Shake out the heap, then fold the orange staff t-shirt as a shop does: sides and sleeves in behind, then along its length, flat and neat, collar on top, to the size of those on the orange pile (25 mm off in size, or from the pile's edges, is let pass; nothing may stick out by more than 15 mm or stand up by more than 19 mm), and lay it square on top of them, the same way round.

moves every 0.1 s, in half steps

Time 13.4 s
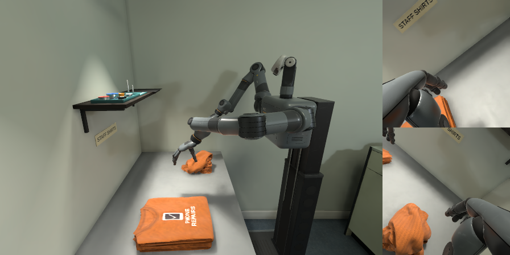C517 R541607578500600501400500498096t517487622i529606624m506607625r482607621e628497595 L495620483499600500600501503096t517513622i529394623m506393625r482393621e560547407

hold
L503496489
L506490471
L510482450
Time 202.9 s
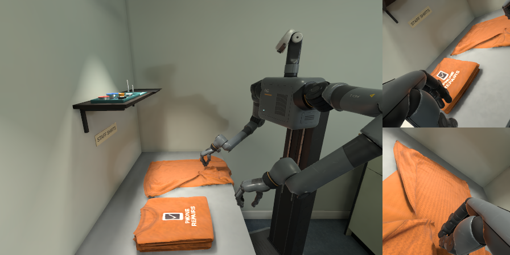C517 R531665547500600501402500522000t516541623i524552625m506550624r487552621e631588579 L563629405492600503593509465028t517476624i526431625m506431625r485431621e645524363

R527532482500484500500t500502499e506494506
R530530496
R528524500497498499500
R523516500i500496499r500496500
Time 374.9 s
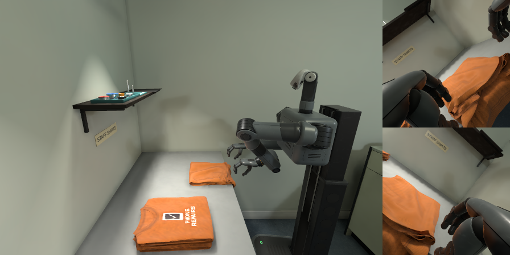C517 R583658566460592503410460515034t517522624i526572624m506572625r485572621e711624545 L583657509461592510587540470034t517479623i526428625m506428625r485428621e571565452

R475494501497528488500e448548447 L474494499496524489500e484478433
R474494499498528489500e450536469 L474494499497524490500e488478431
R476496498498528489500e451534482 L476496498496524489500e492484431
R477496500497528488500e449532492 L477496500496522489500e495486431
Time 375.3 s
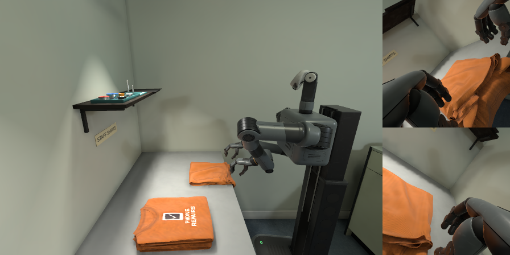C517 R578657567469595509412468535034t517522624i526572624m506572625r485572621e700633537 L577656509471595513583532453034t517479623i526428625m506428625r485428621e568561438

R477498500496528489500e447530501 L477496500496522489500e500482440
R478498499497528490500e448528507 L476498498496524489500e502472452
R478498499498528489500e447524512 L477498497497524490500e507466464
R478500499497526488500e443522517 L478498499497524490500e507468468
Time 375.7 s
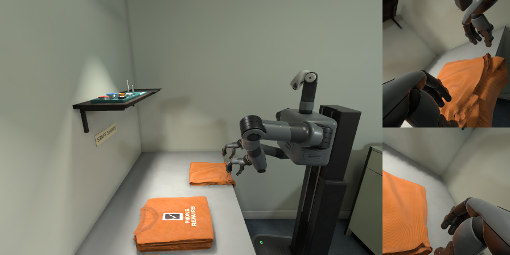C517 R574657566480597512420476554034t517522624i526572624m506572625r485572621e689640538 L573656509481597514575523438034t517479623i526428625m506428625r485428621e569555427

R481500499495526491500e446520518 L479500500497524490500e506480466
R481500499493528492500e447518517 L479500500493524492500e505494460
R481500499493528495500e446514518 L479500500493524495500
R481502499493528495500e448512518 L477502500495526496500
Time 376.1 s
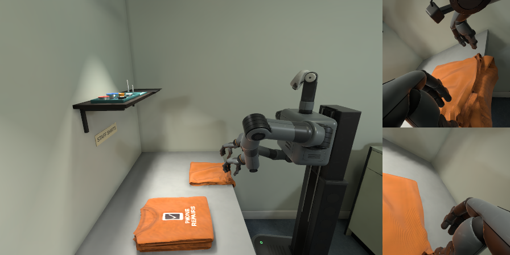C517 R570657566488599511432483571034t517522624i526572624m506572625r485572621e677643542 L569656509489599512563516424034t517479623i526428625m506428625r485428621e570553420

R482504501493530495500e446510518 L478502501494526494500
R480504502493528495500e447506517 L478504501493524495500
R482506501493528495500e447504517 L478506501494526497500
R483506498493528495500e449502516 L479506503494526497500
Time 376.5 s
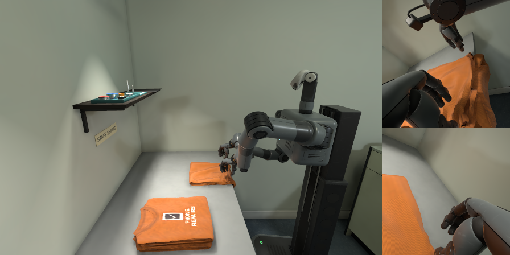C517 R566658567493599508449490585034t517522624i526572624m506572625r485572621e666645546 L564657509494599508547510412034t517479623i526428625m506428625r485428621e571551419

R485508497493528495500e451502515 L482508501493524495500
R486510499493528495500e453500515 L485508502493524495500
R489512502493528495500e457498513 L488510503493526495500
R492512502493528495500e460498502 L490512503493526495500
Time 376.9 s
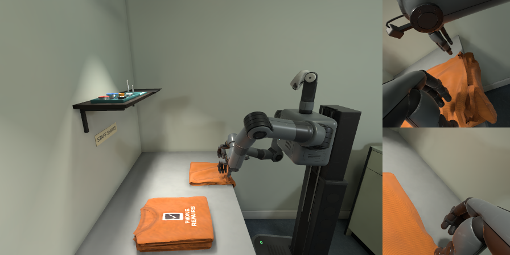C517 R563660566498600504468496595034t517522624i526572624m506572625r485572621e656645549 L560659509498600503530504405034t517479623i526428625m506428625r485428621e570551420

R494514501493526495500e469498490 L494516501495522496500
R496518500495520496500 L496520500496516498500
R498524501499512498500 L497526499497510499500
R500528500 L500528500
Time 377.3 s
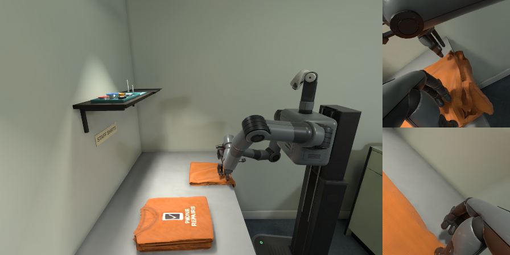C517 R562664567501600500483500599034t517522624i526572624m506572625r485572621e651645547 L559663509500600500517500401034t517479623i526428625m506428625r485428621e569555421

R502522499 L503522501
R502510499
hold
hold
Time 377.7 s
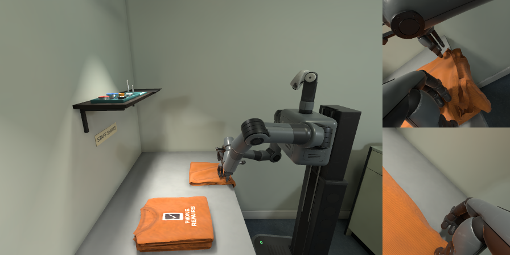C517 R562667567501600501484500599034t517522624i526572624m506572625r485572621e652645546 L559666509500600500517500401034t517479623i526428625m506428625r485428621e569558421

R500504500 L500504500
R500508500 L500508500
R500512500498500501500 L501512502
R499512498 L500514500
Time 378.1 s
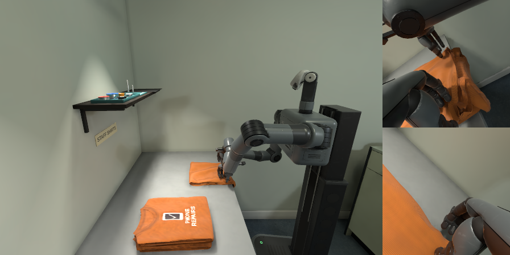C517 R562669566500600500484500599034t517522624i526572624m506572625r485572621e653645546 L560668510500600500517500401034t517479623i526428625m506428625r485428621e568559422

R501514497 L500516500
R501512497 L498514501
R500510500 L500510500
R500506500 L500508500
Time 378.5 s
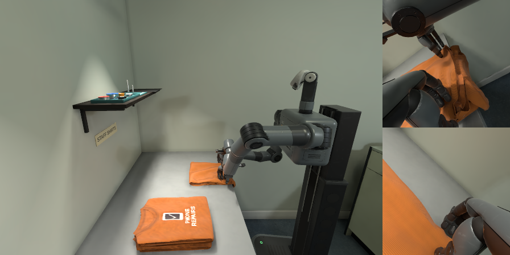C517 R562672566500600500483500599034t517522624i526572624m506572625r485572621e654645546 L559671510500600500517500401034t517479623i526428625m506428625r485428621e568562422

R500504500
hold
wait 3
Rt500505500i500496500m500495500r500496500 Lt500496500i500504500m500505500r500505500
Li500505500
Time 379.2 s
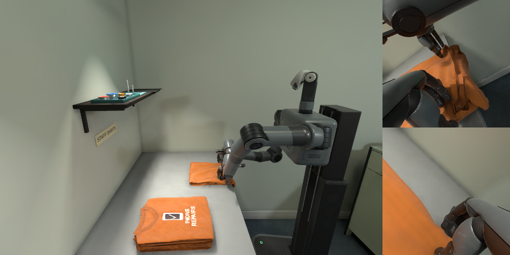C517 R562672566500600500483500599032t517522624i526571624m506571625r485572621e654645546 L559671510500600500517500401033t517478623i526429625m506429625r485428621e568563422

Rt500505500i500496500m500495500r500495500 Lm500505500r500505500
Rt500505500i500496500m500494500r500495500 Lt500497501i500505500m500505500r500505500
Ri500496500m500494500 Lt500497500i500505500m500505500r500505500
Rt500504500i500496500m500494500r500495500 Lt500496500i500505500m500505500r500505500
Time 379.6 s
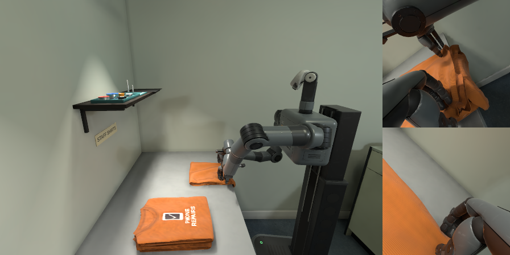C517 R562672566500600500483500599020t517528624i525566625m506564625r486565621e654645546 L559671510500600500517500401022t517474624i525435625m506436625r486435621e568563422

Rt500504500i500496500m500494500r500495500 Lt500495500i500505500m500505500r500506500
Rt500505500i500496500m500494500 Li500505500m500505500r500506500
Rt500505500i500496500m500494500r500495500 Lt500496500i500505500m500506500r501506500
Rt500505500i500495500m500494500r500495500 Lt500495500i499506500m500506500r501506500
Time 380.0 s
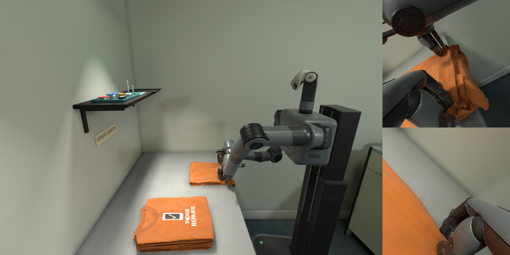C517 R562672566500600500483500599010t517533624i525561625m506557625r486560621e654645546 L559671510500600500517500401012t517469624i525440625m506442625r486442621e568563422

Rt500505500i500495500m500494500r500495500 Lt500495500i499506500m500506500r501506500
Rt500506500i500495500m500494500r500495500 Lt500495500i499507500m500506500r501506500
Rt500506499i500495500m500494499r500495500 Lt500494500i499507500m500506500r501506499
Rt500507499i499494500r500495500 Lt500494500i499507499m500506500r500505499
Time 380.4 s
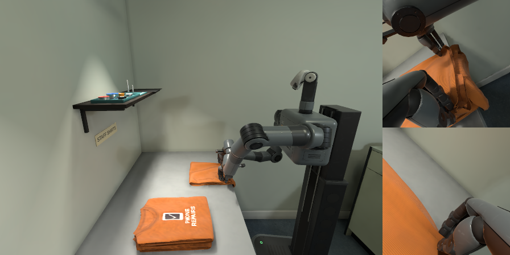C517 R562672566500600500483500599002t517536625i524557625m506551626r487554621e654645546 L559671510500600500517500401001t517465624i524446626m506448626r487449621e568563422

Rt500504499i499494500r500495500 Lt500493499m500505499
Ri499493499r500495500 Lt500494499i500503499m500503498
Rt501509498i500495498m500496498 Lt501487496i499508497m500506497
Rt502520494i499490496m500493497 Lt503477491i499514494m500508495
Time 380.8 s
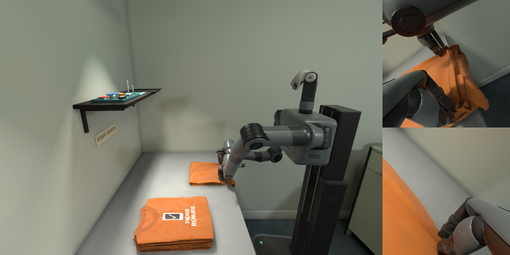C517 R562672566500600500484500599001t516534625i524552625m506551626r487549621e654645546 L559671510500600500517500401000t516464625i524449625m506449626r487452621e568563422

Rt504530488i499486493m500490495 Lt504469486i498519492m500511494
Rt504535485i499484492m500488494
hold
Lt505469486m500511494
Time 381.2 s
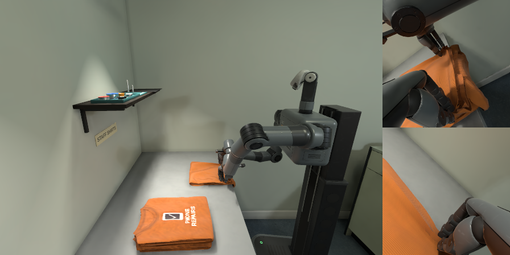C517 R562672566500600500484500599000t516536625i524552625m506552627r487548621e654645546 L559671510500600500517500401000t515464624i524450625m506450626r487452621e568563422

hold
hold
hold
R502492499 L501492502
R502484499 L501484502
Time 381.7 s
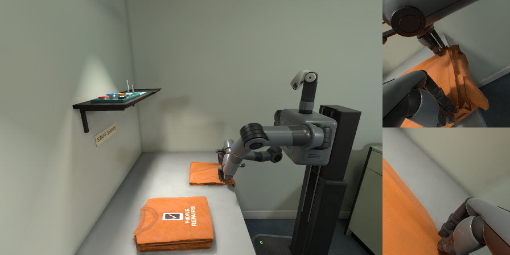C517 R562671566500600500484500599000t516536625i524552625m506552627r487548621e654645545 L559671510500600500517500401000t516464624i524450625m506450626r487452621e568562422

R502478499 L503478501
R503472498 L505474501
R505470497 L505470501
R506472499 L507472500
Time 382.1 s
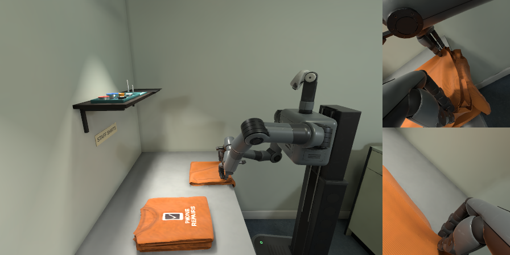C517 R563666566500600500484500599000t516536625i524552625m506552627r487548621e653645545 L560665510500600500517500401000t515464624i524450625m506450626r487452621e569557422

R510476501 L510474501
R512480500 L513478499500502500500
R512484500 L513484499
R509488499 L510490501
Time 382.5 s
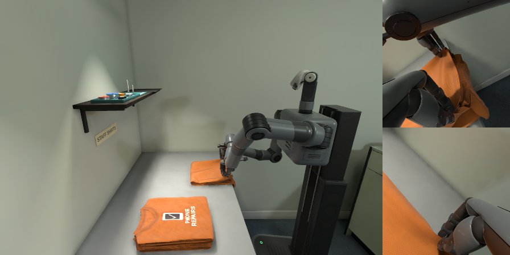C517 R565661566500600500484500599000t516536625i524552625m506552627r487548621e653645545 L563661510500600500516500401000t516464624i524450625m506450626r487452621e570552422

L504494500
R501498502
hold
hold
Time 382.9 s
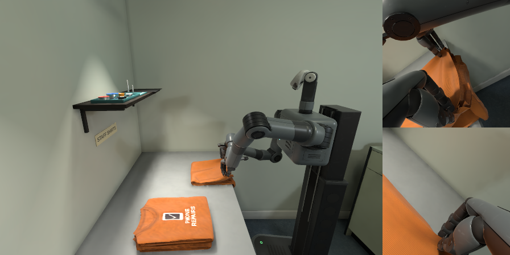C517 R566661566500600500484500599000t516536625i524552625m506552627r487548621e653645545 L563660510500600500516500401000t516464624i524450625m506450626r487452621e570551422

hold
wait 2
R507500500e507500508 L507500500
R516500500 L517500502
R523500500 L526500501
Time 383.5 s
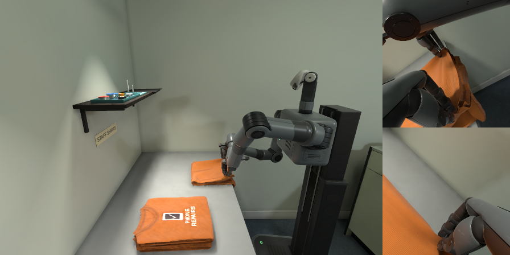C517 R568661566500600500484500599000t516536625i524552625m506552627r487548621e655645546 L565660510500600500516500401000t516464624i524450625m506450626r487452621e570551422

R528502500500498500500 L531500501501498502500
R525502499 L531502501
R522504499 L525504499
R521510500 L521510500
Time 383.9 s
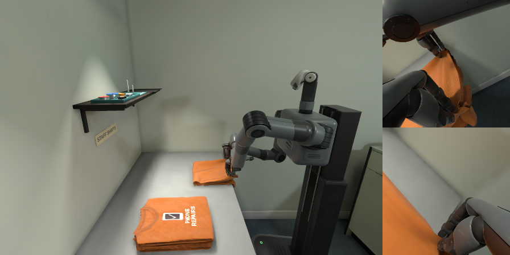C517 R573661566500600500483500598000t516536625i524552625m506552627r487548621e660645546 L571661510499600500517501401000t516464624i524450625m506450626r487452621e570550423

R517516502 L521516500
R515520503 L518520499
R512522500 L513522499
R509520499 L509520499
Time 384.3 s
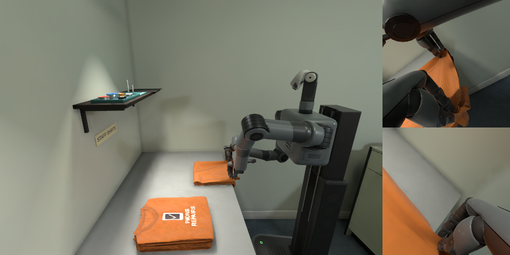C517 R576666566500600500483500598000t516536625i524552625m506552627r487548621e665645545 L575665510500600500517500401000t516464624i524450625m506450626r487452621e569554424

R504514500 L506514499
R503508501 L503508501
hold
hold
hold
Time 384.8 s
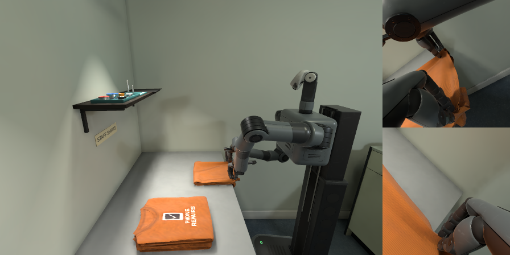C517 R577667566500600500483500598000t516536625i524552625m506552627r487548621e667645545 L575667510500600500517500401000t516464624i524450625m506450626r487452621e569556424

hold
hold
R500500500
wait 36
L502500499
R503502501 L503504498
R507506500 L508508498
R510510501500502500500 L511510498
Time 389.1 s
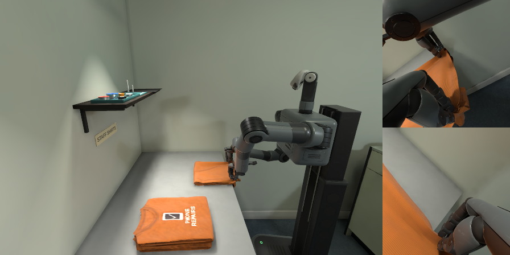C517 R578668566500600500483500599000t516536625i524552625m506552627r487548621e668645545 L576668510500600500517500401000t516464624i524450625m506450626r487452621e569557424

R510514501 L513514499499500498500
R510516501e514498513 L511516498
R507516500e511496524 L506514499
R504512502e509496523 L504512500
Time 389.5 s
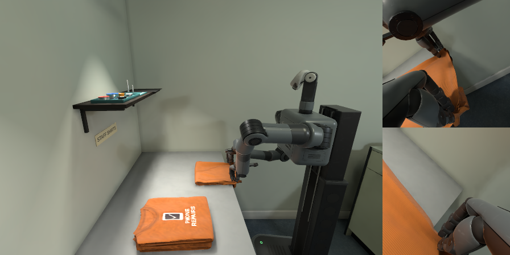C517 R579672566500600500484500599000t516536625i524552625m506552627r487548621e670644547 L578671510500600500517500401000t516464624i524450625m506450626r487452621e568560425

R504508502e504496519 L502508499
R502504499 L502506499
L502502499
R500500500
hold
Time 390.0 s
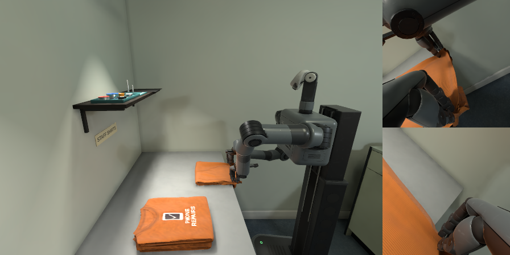C517 R580672566500600500484500599000t516536625i524552625m506552627r487548621e671644550 L579672510500600500517500401000t516464624i524450625m506450626r487452621e568561425

hold
hold
R499500503t504531487i499484493m500488493r500501500 L501500497t505471488i499516493m500509495r500499501
R500500504t502517493i500495497m500499497r499508501 L500498496t503484494i500504498m500500498r499492501
R500498504t501498498i501511501m500511498r499515501 L499498494t502504498i501488500m500487500r498482501
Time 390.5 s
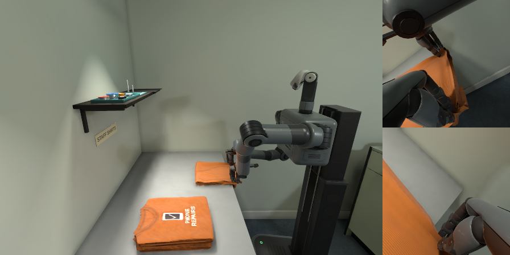C517 R580672567500600500484500599000t516537624i524554625m506554626r487552621e671644550 L579672509500600500517500401000t516463624i524448625m506448625r487448621e568561424

R500498504t500487499i502517500m500514499r498518500 L500498493t501514499i502483500m500483500r498480500
R500498507t501484500i502516500m500513499r499512499 L501500495t501516500i502483500m500486499
R500498507t500487500i501511499m500510499r499508499 L500500496i501488500m500489499r499493499
R499498505t500495500i500504499r500505500 L500498496t500504500m500495499
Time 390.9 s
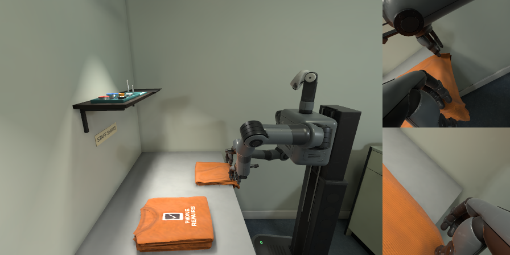C517 R579672568500600500483500599030t517523623i526571625m506569624r486567621e671644550 L579671508500600500517500401030t517477623i526430625m506431624r485431621e568561423

R500500504 L501498495
R500500504t500501500i500499500 L501498495r500499500e501496497
R500498504 L501500495i500501500e500494496
R500498504 L500498496e500498493
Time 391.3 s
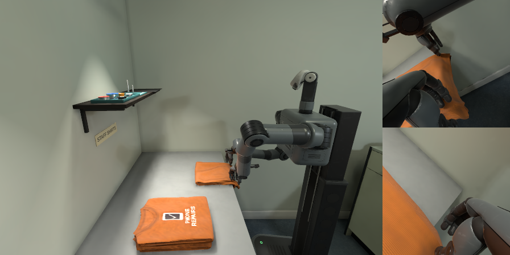C517 R579672569500600500483500599031t517523623i526570625m506570624r485570621e671644551 L579671507500600500517500401031t517477623i526430625m506430624r485430621e568560422

R501498506 L500498496e500496493
L500500496e501500497
L499500498
R500500500
hold
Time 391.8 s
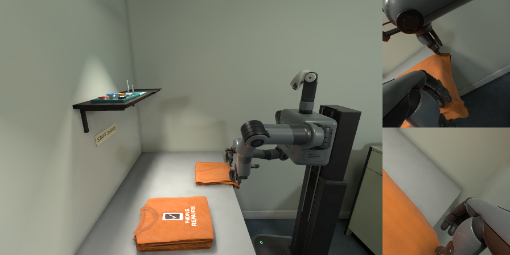C517 R580672570500600500484500599030t517524623i526570625m506570624r485570621e671643551 L579671506500600500517500401030t517477623i526430625m506430624r485430621e569560421

hold
R500484500 L500482500
R500466500 L500466500
R500458500501498502500 L500458500501500502500
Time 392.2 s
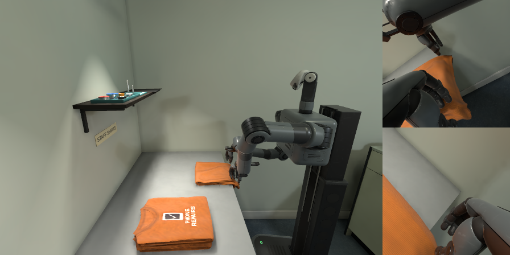C517 R579667570500600500483500599030t517524623i526570625m506570624r485570621e670644551 L579666506500600500517500401030t517477623i526430625m506430624r485430621e569556421

R501458502503494501500 L502460499503496501500
R503468501505486501500 L503468498504488502500e507472496
R504480500505478501500 L504480500505482501500e503480498
R506486499506474503500 L507486500506478503500e502494499
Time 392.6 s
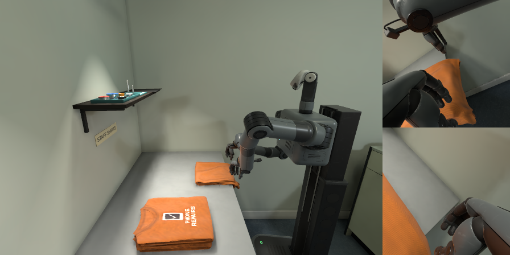C517 R580661570498600503471496596030t517524623i526570625m506570624r485570621e672643554 L579660506498600504527504404030t517477623i526430625m506430624r485430621e570550420

R509486499506474503500 L509488499506476503500
R513488499506474503500e543482531 L513490499506476503500
R515490498506474503500e549478532 L514492501506478503500
R518494499506474503500e551474528 L517492502506478503500
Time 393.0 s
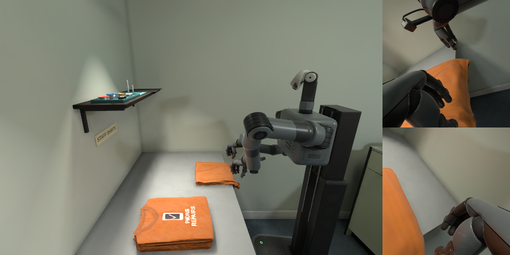C517 R583658570495600508453491588030t517524623i526570625m506570624r485570621e680639560 L582658506495600508543510410030t517477623i526430625m506430624r485430621e570551419

R519494501505474504500e554472526 L520494502506478503500
R521494500506474506500 L522496501505478504500
R522496499507474505500 L524496502505478504500
R524498498506476503500 L524498502506478503500
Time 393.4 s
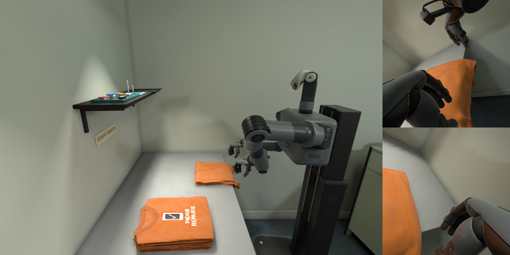C517 R587657570490599511437485576030t517524623i526570625m506570624r485570621e692632565 L587657507491599512557515419030t517477623i526430625m506430624r485430621e569555421

R523498500505478501500 L523500503505482501500
R519498501504484502500 L517500502504486502500e496516521
R512498500502488503500 L513500502504490502500e497510518
R507500500 Le500510507
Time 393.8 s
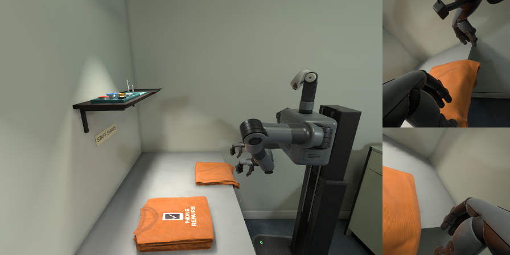C517 R591657570487598512429482568030t517524623i526570625m506570624r485570621e701625568 L590657508488598514565518426030t517477623i526430625m506430624r485430621e568559425

L503500501500498500500
hold
hold
hold
R498500501 L498500501
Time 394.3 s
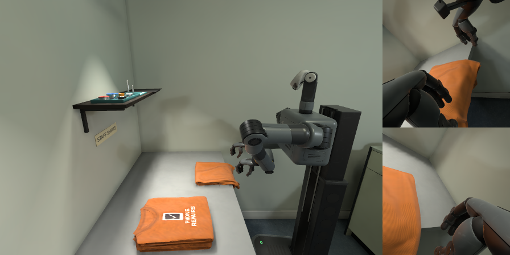C517 R591657570487598512429482568030t517524623i526570625m506570624r485570621e702624568 L590657508489598514565518426030t517477623i526430625m506430624r485430621e568560425

R496500500 L496500500 B498500499
R493500500 L493500500 B496500499
R491500501 L491500501 B495500499
R488500500 L489498502 B495500498
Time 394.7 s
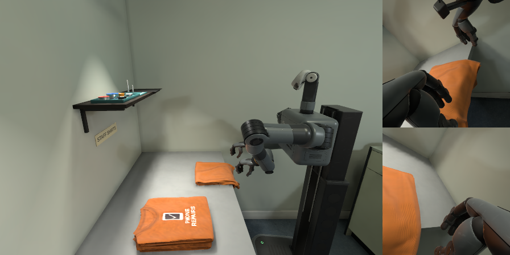C517 R591657570487598512429482568030t517524623i526570625m506570624r485570621e702626568 L590657508488598514565518426030t517477623i526430625m506430624r485430621e569560424

R486500499 L487498501 B493500497
R482500501 L484500500 B492500497
R482500501500498500500 L481500499 B491500497
R477498500 L479500500500498500500 B490500497
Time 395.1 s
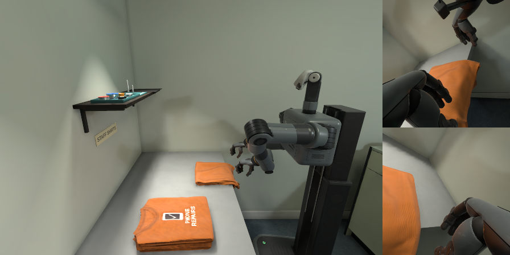C517 R591657571487598512429482568030t517524623i526570625m506570624r485570621e701628568 L590657508489598514565518426030t517477623i526430625m506430624r485430621e573559423

R474498499 L477500500e502488499 B489500496
R472500500500498500500 L475500501e501490495 B488500496
R472500500 L472498500e503490494 B487500496
R469498499 L473500497500498500500e502492492 B486500496
